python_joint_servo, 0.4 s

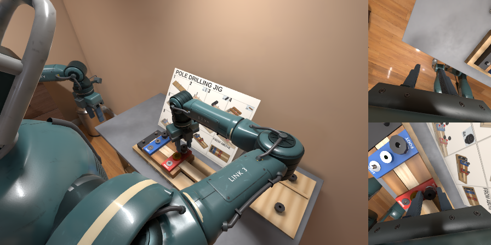R joints 85 30 -92 104 -96 87 -165, 428 -89 93, 0 -1 -100, 86 -52 0, 35. L joints 99 73 -100 123 -88 88 -130, 364 305 143, -1 0 -100, 1 -100 0, 47. Torso joints 412. Base. Camera 35 -318 618, 65 37 -66, 48 -88 -2
right.servo_j([1.478, 0.528, -1.606, 1.814, -1.668, 1.525, -2.880])
right.gripper.move(0.035)
left.servo_j([1.735, 1.282, -1.743, 2.155, -1.537, 1.541, -2.266])
left.gripper.move(0.047)
torso.move(0.412)
base.move(0.000, 0.000, 0.000)

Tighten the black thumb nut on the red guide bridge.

right.servo_j([1.478, 0.529, -1.606, 1.814, -1.669, 1.525, -2.879])
right.gripper.move(0.002)
